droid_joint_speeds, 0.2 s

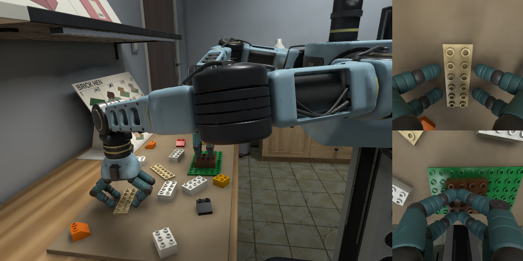R joints 102 10 -102 97 -80 79 -8, 397 42 862, 0 0 -100, 5 -100 0, 0, tips 19 -6 129, 19 5 128, -19 6 128, -19 -6 128. L joints 92 40 -104 77 -85 78 -134, 558 238 807, 0 0 -100, -98 -18 0, 38, tips 19 27 112, 19 -27 112, -19 -27 112, -19 27 112. Torso joints 598. Base. Camera 285 691 1157, 19 -93 -32, -98 -19 -4

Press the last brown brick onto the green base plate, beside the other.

[-0.01, 0.00, -0.01, 0.01, -0.01, -0.01, 0.01, 0.94, 0.000, -0.017, 0.007, 0.000, 0.023, 0.007, 0.000, 0.020, 0.007, 0.000, -0.020, 0.007, 0.00, 0.00, 0.00, 0.00, 0.00, 0.00, 0.00, 0.65, 0.000, 0.000, 0.000, 0.000, 0.000, 0.000, 0.000, 0.000, 0.000, 0.000, 0.000, 0.000, 0.000, 0.000, 0.000, 0.00]
